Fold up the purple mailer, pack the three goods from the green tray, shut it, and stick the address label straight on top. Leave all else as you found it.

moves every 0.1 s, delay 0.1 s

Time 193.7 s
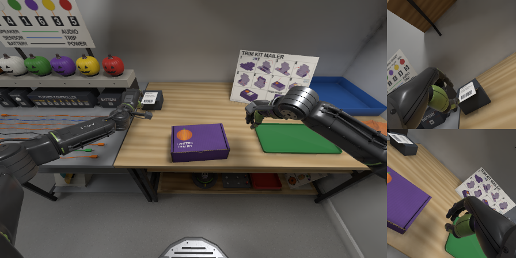C547 R557601351499600509493491599010t515534625i523559625m506559625r490540566l478539559e617575276 L435610404501568573499573432017t515476624i515431626m506456575r491459566l479461559e394576290 E500546

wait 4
R501499499 L501498499
hold
hold
L500498498
hold
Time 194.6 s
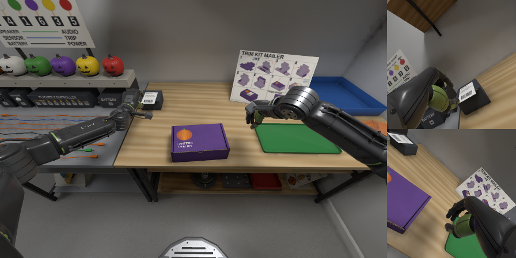C547 R557601351499600509492491599010t515534625i523559625m506559625r490540566l478539559e617575276 L435610404501568573499573432017t515476624i515431626m506456575r491459566l479461559e394576290 E500546

L499499500
L500506504
L501514509
L502524518
L503528525
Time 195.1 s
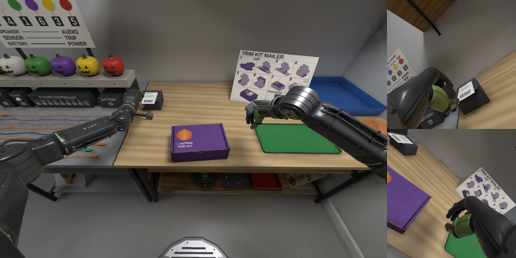C547 R557601351499600509493491599010t515534625i523559625m506559625r490540566l478539559e617575276 L435613406501568573499573432017t515476624i515431626m506456575r491459566l479461559e396578291 E500546

L503524526
L501515524e534511516
L500506518501500500500e528505513
L500501511
L500499505
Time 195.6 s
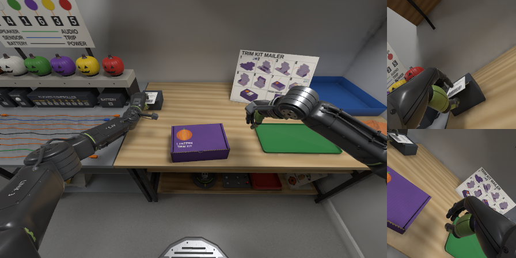C547 R557601351499600509493491599010t515534625i523559625m506559625r490540566l478539559e617575276 L436624419501568573499573432017t515476624i515431626m506456575r491459566l479461559e412586298 E500546

hold
hold
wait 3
L499498498
hold
hold
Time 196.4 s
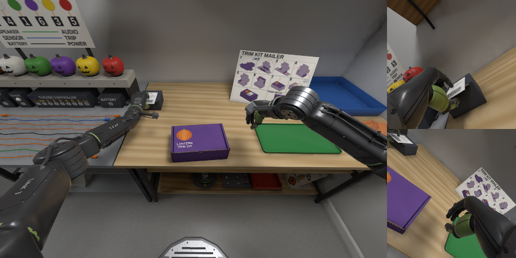C547 R557601351499600509493491599010t515534625i523559625m506559625r490540566l478539559e617575276 L436624421501568573499573432017t515476624i515431626m506456575r491459566l479461559e414586299 E500546

hold
L500498497t500494500i500505500
L501497496
L501497494t500494500i500506500
L501496493t500495500i500506500
L500497493500499500500t500496500i500506500
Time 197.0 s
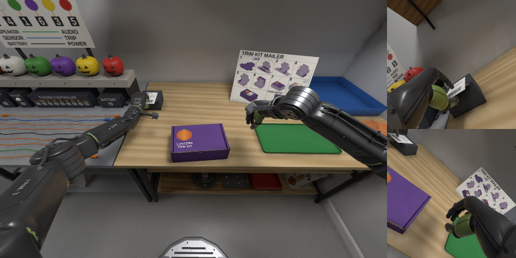C547 R557601351499600509493491599010t515534625i523559625m506559625r490540566l478539559e617575276 L437623420501568573499573432009t515470624i515435626m506456575r491459566l479461559e413586298 E500546

L500498495t500496500i501506500
L501498497501500500500t500495500i501506500
Lt500495500i501506500
L500498498501500500500t500495500i501506500
L500498498501500500500t500495500i501505500
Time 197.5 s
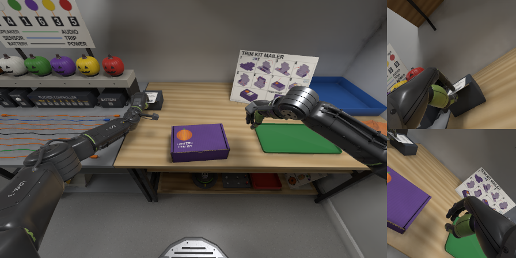C547 R557601351499600509493491599010t515534625i523559625m506559625r490540566l478539559e617575276 L437623418500567574500574433000t515464625i516444626m506456575r491459566l479461559e411586297 E500546

L500499498501500500500t500495500i500502500
L500499499501500500500t500497499i500505499
L500499499501500500500t500493497i501510497m500500498r500500499l500500499
L500497498501500500500t501489496i502515495m500500497r500500497l501500497
L500494494502500500500t501488496m500500497
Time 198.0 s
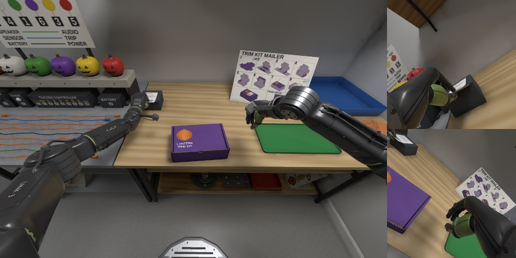C547 R557601351499600509493491599010t515534625i523559625m506559625r490540566l478539559e617575276 L437623418500566575500575434000t515462625i516446626m506456574r491459566l479461559e411587297 E500546

L500490490t501488496m500500497r499500497
L499485485502500500500m500500497r499500497l501500497
L499480483503500500500i502510496m500500497
L500476481503500500500m500500497r500500497
L500471480504500500500m500500497r500499497l500500498e478487490
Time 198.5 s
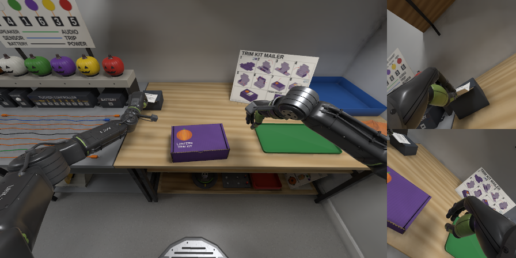C547 R557601351499600509493491599010t515534625i523559625m506559625r490540566l478539559e617575276 L437617413500563578500578437000t515461624i517450625m506456569r490460561l479461555e403585294 E500546

L500465478505500500500
L500462474507501500500i501507497m500500497r500499497l500499498
L500459471511501499500
L500462469513500500500e481495483
L500469474512500500500t502488495m500499498r500499499l500499499
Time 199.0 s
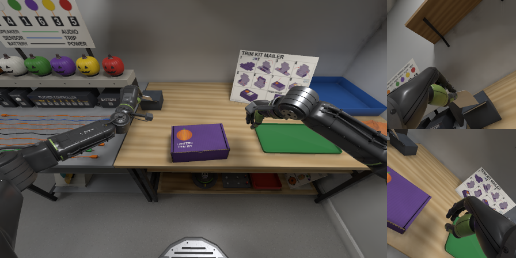C547 R557601351499600509492491599010t515534625i523559625m506559625r490540566l478539559e617575276 L437598400500553585500585447000t515461625i517452625m506456565r490459557l479460552e391580285 E500546

L500478481510500500500
L500489490506500500500
hold
L500498500t502487496i500505498r499499499l500499500
hold
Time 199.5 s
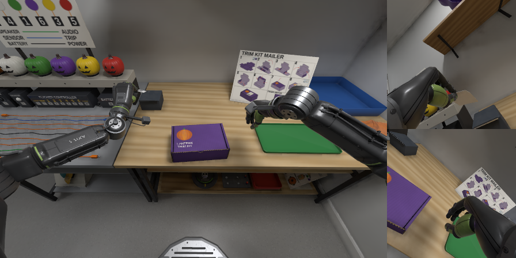C547 R557601351499600509493491599010t515534625i523559625m506559625r490540566l478539559e617575276 L437588392500540591500591460000t515462624i517452624m506455563r490458556l478459551e386579281 E500546

hold
hold
hold
L501500499
hold
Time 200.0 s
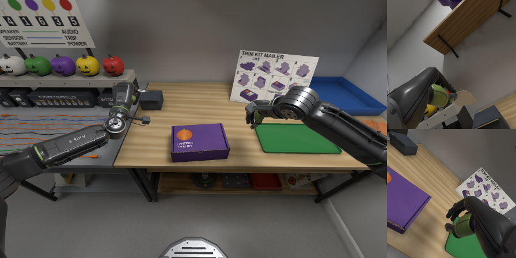C547 R557601351499600509493491599010t515534625i523559625m506559625r490540566l478539559e617575276 L437588392500540591500591460000t515462624i517452624m506455563r489457556l478458551e386579281 E500546

hold
hold
R496499502500495499500 L508500493501500499500
R491499505499489499500 L518501487
R485500508498482498500 L532502479501499499500
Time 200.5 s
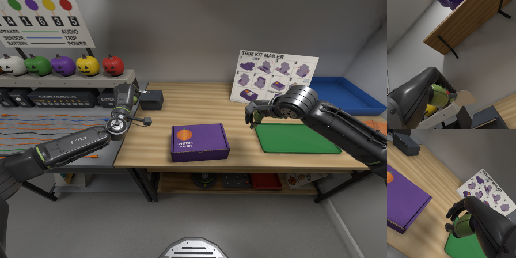C547 R556601352500600508487492599010t515534625i523559625m506559625r490540566l478539559e617575276 L439589391500540592500592460000t515462624i517452625m506455563r489457556l478458551e387580281 E500546

R480501511497476498500 L542503472502498498500e513512508
R478501513496472498500 L547504468503498498500e518515511
R477501514496471497500 L549504468503499498500
R476501513497471497500 L550504467502499498500t503487496i501505498
R476500513497471497500 L549504466502498498500e531522513
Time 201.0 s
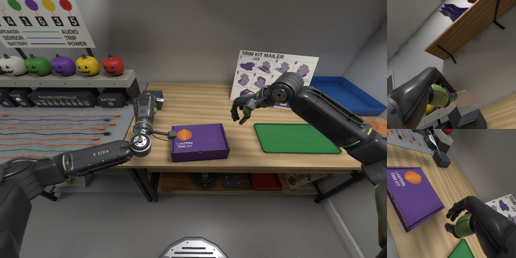C547 R545602359502600501443500582010t515534625i523559625m506559625r490540566l478539559e610575285 L462591376499536593505593464000t515462624i517452625m506455563r489457556l478458551e394587285 E500546

R477501513497471497500 L549504467502498498500e534522513
R477501512497472498500 L549504467503499498500e538523511
R481500510497476498500 L549505467503499498500e542523508
R486499507498482498500 L549504467502498498500e545522507
R492499503500490499500 L549504467502498498500e548521504
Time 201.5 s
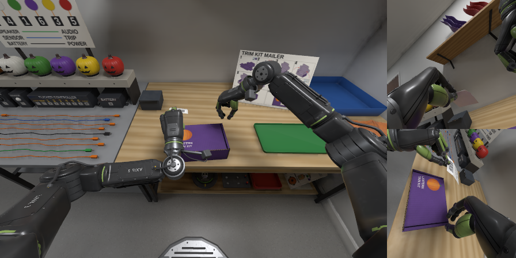C547 R535603365505600497413506549010t515534625i523559625m506559625r490540566l478539559e595573297 L486593360498533595509594468000t515462624i517452625m506455563r489457556l478458551e413599290 E500546

R497499501500496500500 L548504468503499498500e549519501
L545506470503499498500e546516498
L537511476e540514495
L525518486501499499500e527511493
L512523496e515509493
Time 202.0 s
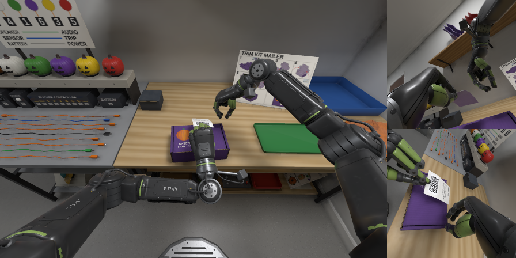C547 R532603366506600497409507540010t515534625i523559625m506559625r490540566l478539559e591572300 L512598343497529596513595472000t515462624i517452625m506455563r489457556l478458551e437609290 E500546

L503521501t504486495i501504498e505506495
L499516502
L499507501
hold
hold
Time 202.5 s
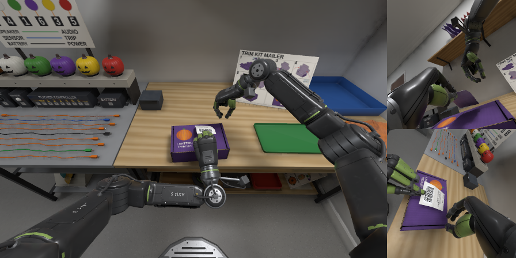C547 R533603366506600497409507540010t515534625i523559625m506559625r490540566l478539559e591572300 L514607344496529596514595472000t516461624i518451625m506455563r489457556l478458551e442612288 E500546

L499499499
hold
hold
R498499499
L498499499
hold
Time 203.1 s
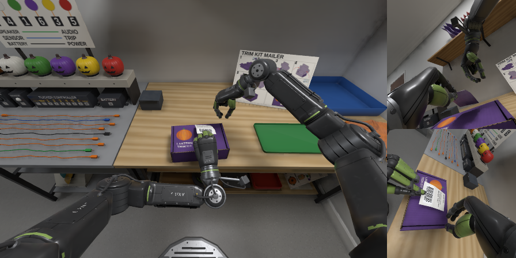C547 R532603366506600497409507540010t515534625i523559625m506559625r490540566l478539559e591572300 L514607344496529596514595472000t516461624i518451625m506455563r489457556l478458551e442612288 E500546

hold
hold
R497501499 L499501499500500499500
R495503499 L499503499500499498500
R493506499 L499504499501499496500
R492508500 L499506498501499495500e505508491
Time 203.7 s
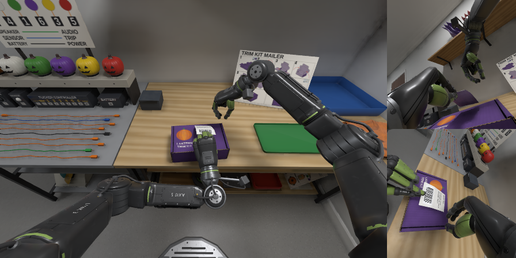C547 R531604366506600497409507540010t515534625i523559625m506559625r490540566l478539559e591573300 L513608344496529596516595472000t516461624i518451625m506455563r489457556l478458551e442613287 E500546

R491509500 L499509498501499495500e505511487
R491509500 L499511497500499495500e505510488
R490510500 L499513497500499497500e504508491
R490510500 L499514497e504506493
R491509500 L499515497e503504495
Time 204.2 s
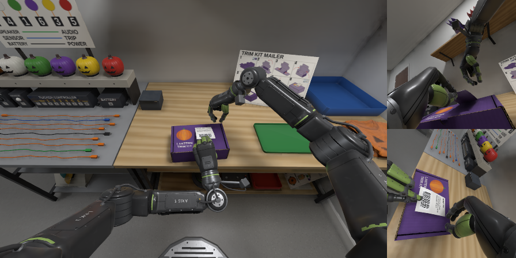C547 R527610367506600497409507540010t515534625i523559625m506559625r490540566l478539559e588575301 L513613343497529596523593473000t516461624i518451625m506455563r489457556l478458551e444618282 E500546

R491508500 L499515496
R492507500 L499512497
R495504499 L499507497
R498502499 L500503498
R499500499
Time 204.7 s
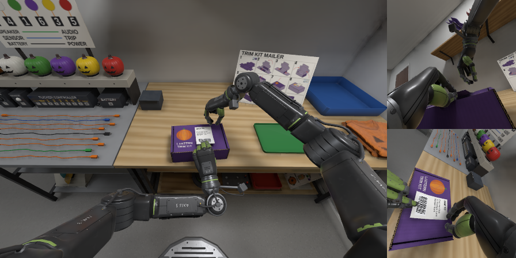C547 R523614367506600497409507540010t515534625i523559625m506559625r490540566l478539559e585577302 L513620342497528596523594473000t516461624i518451625m506455563r489457556l478458551e445619279 E500546

hold
Li500507497
R498499499
R495500498
R490503497 L500499499500499500500
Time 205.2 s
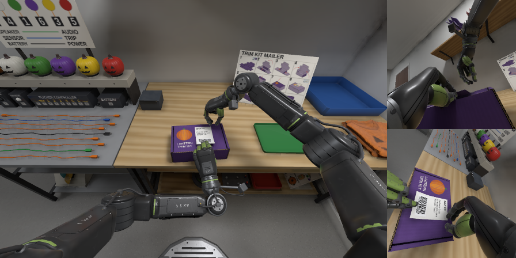C547 R523615367506600497409507540010t515534625i523559625m506559625r490540566l478539559e585577302 L514621342497528596523593473000t515460624i517450625m506455563r489457556l478458551e445619279 E500546

R482506496 L500498499
R477508495 L500497499500499500500
R479509495501500500500 L500497499500499500500
R484510495 L500497499
R491511497 L500498499501499500500
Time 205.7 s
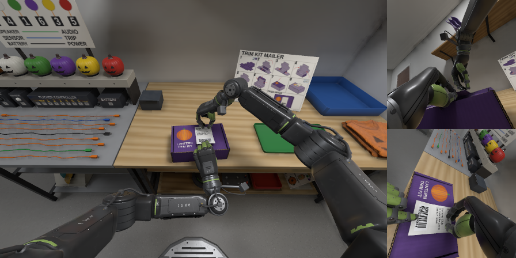C547 R514619366506600497409507540010t515534625i523559625m506559625r490540566l478539559e581580303 L514620342495529596524593473000t515461624i517451625m506455563r489457556l478458551e446619279 E500546

R496511498
R498510499
R500510498
R501511498
Ri501504502m500503502
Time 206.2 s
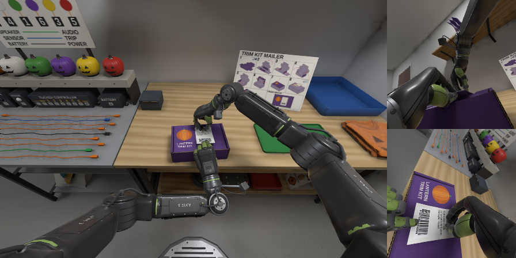C546 R512622366505600498409505540007t515534625i523556624m506557624r490540566l478539559e579582303 L514620343494528596524594474000t515461624i517451625m506455563r489457556l478458551e447619280 E500546

Ri502505502 L500499499
Ri502506503m500504503
Ri502507503
Ri502508503m500505503
Ri502509503m500506503 Lt503490497i501504499
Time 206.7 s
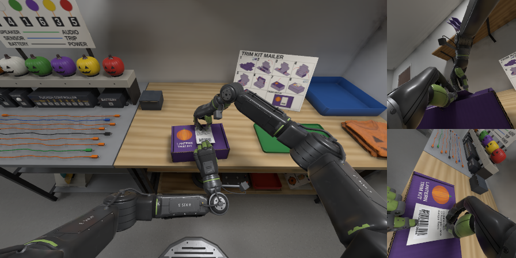C546 R511622366505600499409505540007t515534625i523555624m506556624r490540566l478539559e579582303 L514620343494528596524594474000t515461624i517451625m506455563r489457556l478458551e447619280 E500546

Ri502510503m500507503 Lt501497499i500501500
Ri502511503 Lt500501500i500499500
Ri502512503m501508503 Lt500504500i499498501
Ri503513503m501508503 Lt500505500i499495501
R502511498m501508503 Lt501512500i498484501m500501505r500502504l501502503
Ri503513503m501508503 Lt501513500m500502507r500501504l500501503
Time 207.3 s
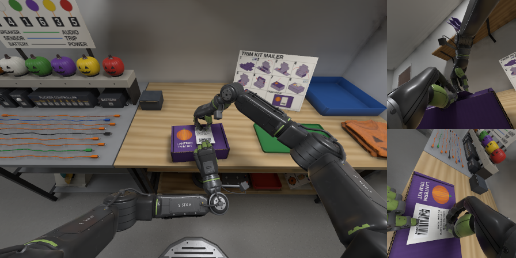C546 R512622366505600499409505540008t515534625i523556624m506558625r490540566l478539559e579582303 L514620343494528596524594474000t515464624i517449626m506455563r489457556l478458551e447619280 E500546

Ri503514503 Lt501514500i499492500m500500505r501502507l501502505
Lt501514500m500500502l500501503
Ri502514504m500508504 Lt501515500i500501499m500500502r500500504l500500502
Ri502515504m500508504 Lt501516501m500500502r500500502l500500502
Rm500509504 L501504498t501517502m500500502r500500502
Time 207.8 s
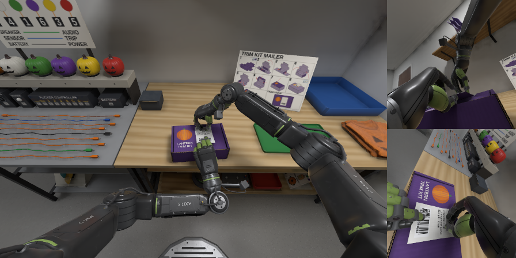C546 R512622367505600499409505540009t515534625i524557624m506559624r490540566l478539559e579582303 L514618343494528596524594475006t515468622i515437626m507456570r490459563l478460556e447619281 E500546

L501504498t501517502m500500502
Ri503516504 L501503498t501518502m500500502r500500502l501500502
L501502499t501518502m500500502
L501502499t502518502m500500502
Ri503517503m501508503 L500502499
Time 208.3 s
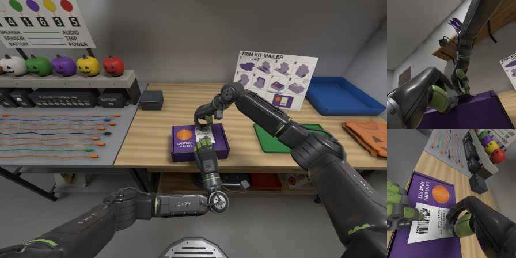C546 R512622367505600499409505540009t515534625i523557625m506559625r490540566l478539559e579582303 L514618343494528596524594474009t514471623i515437625m507457572r490459566l479460559e447619281 E500546

Ri504517503 L500502500t502515501l500501500
Rm501507503 L499502501
Lt501512501
Ri504517503m501506503 Lt501510501
Lt500508501
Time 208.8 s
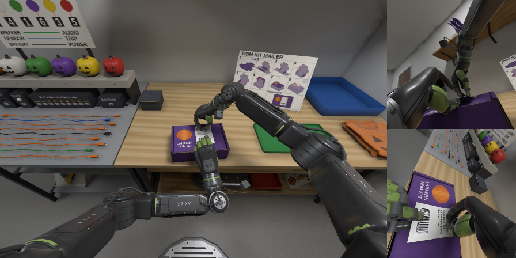C546 R512622367505600499409505541010t515534625i524558625m507560625r490540566l478539559e579582303 L514617343494528596524594474016t516477624i515437625m507457574r490459566l479461559e446619281 E500546

Ri503518502 Lt500507501
Rm500506503 Lt500506500
Lt500505500
Rm500506503
Ri503514503 L499503500t500505501
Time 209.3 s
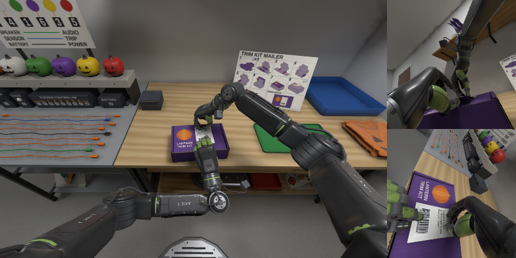C546 R512622367505600499409505540012t515534625i524562625m506560625r490540566l478539559e579582303 L514617343494528596524594474014t516476624i515437625m507457574r490459566l479461559e446619281 E500546

Rm500506503 Lt499505501
Ri503513503 Lt499504501
Rm500505503
Ri503512503 Lt499503500
L499501500
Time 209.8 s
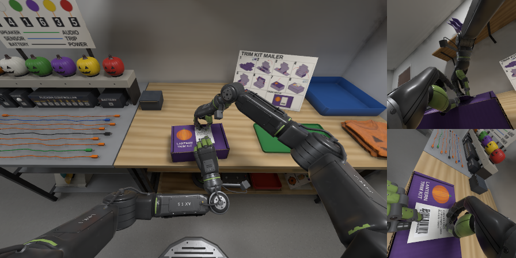C546 R512622367505600499409505540011t515534625i524561625m506560626r490540566l478539559e579582303 L514617343494528596524594474014t516475625i515437625m507457574r490459566l479461559e446619281 E500546

L499500500
Ri502512503 L498498501
Ri502511503 L498496501t499502500
L498495499t499500500
Rm501505502 L499496497t500494500
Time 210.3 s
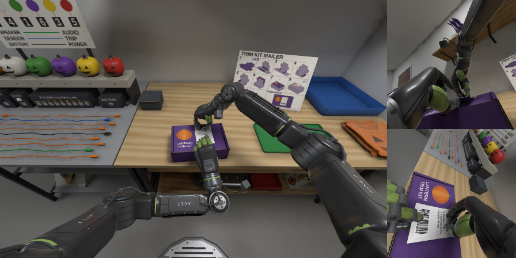C546 R512622367504600499409505540011t515534625i524561626m506560626r490540566l478539559e579582303 L514616343494528596524594474016t515478625i515437625m507457574r490459566l479461559e446619281 E500546

Ri502510502 L500498492t501491499e500504494
L499497488e499508488
L494495486e493508489
Ri502510502m501505501 L487493486
L475493490498500500500
